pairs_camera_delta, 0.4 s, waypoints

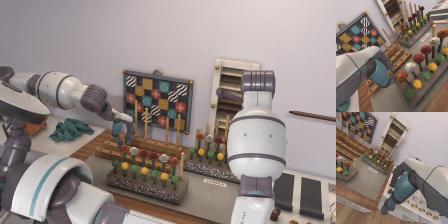R 248 91 1112, -5 93 38, 36 -34 87, 119, tips 21 -14 152, 30 130 154, 6 130 155. L -188 130 1459, -1 93 36, -67 27 -70, 16, tips 22 -42 152, 30 -77 153, 6 -80 152. Base. Camera 860, 5 -93 -38

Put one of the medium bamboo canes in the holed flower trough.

L: position x=+1 y=-10 z=-4 grip=+10 thumb thumb_x=+0 thumb_y=+7 thumb_z=+1 index index_x=+4 index_y=-5 index_z=+1 middle middle_x=+3 middle_y=-1 middle_z=+2 | base forward=+0 left=+0 turn_left=+0.0
